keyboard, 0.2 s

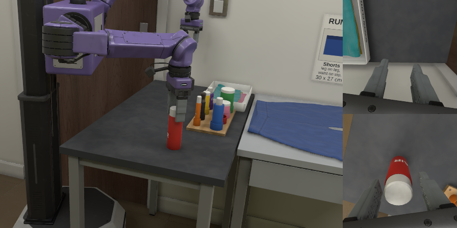R 41 402 1108, 0 100 0, -31 0 95, 65. L 107 305 1787, 0 100 0, -89 0 45, 40. Base. Camera 517, 2 34 94, 100 -7 0

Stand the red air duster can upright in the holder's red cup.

R> f13
